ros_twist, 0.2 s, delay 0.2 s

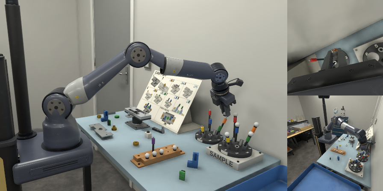R 737 -266 145, 49 11 -87, -13 -97 -19, 17. Base. Camera -155 -959 480, 52 82 -24, 85 -53 2

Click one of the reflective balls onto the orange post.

twist: {linear: {x: 0.027, y: 0.002, z: -0.006}, angular: {x: 0.00, y: 0.00, z: 0.00}}
gripper: {position: 0.000}
cmd_vel: {linear: {x: 0.000, y: 0.000}, angular: {z: 0.00}}
